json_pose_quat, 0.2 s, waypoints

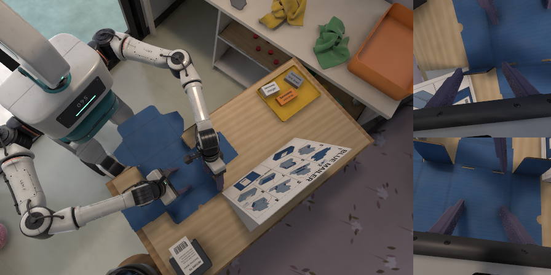R 563 5 31, 18 53 -83, 95 -32 0, 80. L 674 76 62, 32 -22 -92, -85 35 -38, 87. Base. Camera 698 -98 1113, -14 27 -95, 82 57 5
{"right": {"position": [0.563, 0.005, 0.031], "rotation": [0.170, -0.777, -0.558, -0.237], "gripper": 0.080}, "left": {"position": [0.674, 0.076, 0.062], "rotation": [0.074, -0.537, 0.819, -0.186], "gripper": 0.087}, "base": [0.000, 0.000, 0.000]}

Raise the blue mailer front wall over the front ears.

{"right": {"position": [0.563, 0.006, 0.019], "rotation": [0.166, -0.779, -0.559, -0.233]}, "left": {"position": [0.658, 0.085, 0.075], "rotation": [0.038, -0.551, 0.821, -0.147], "gripper": 0.086}}
